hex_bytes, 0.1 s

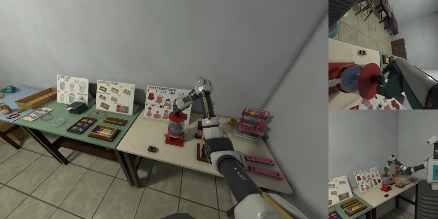R 89 425 560, -25 87 42, -86 0 -51, 23, tips 15 20 124, 15 73 125, 6 43 74, -10 41 66, -22 39 60. Base. Camera 681, 0 59 81, 100 0 0

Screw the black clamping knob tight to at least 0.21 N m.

8017F57FD806800816D187FE8397FF80178F801800800800800800800800800800800800800
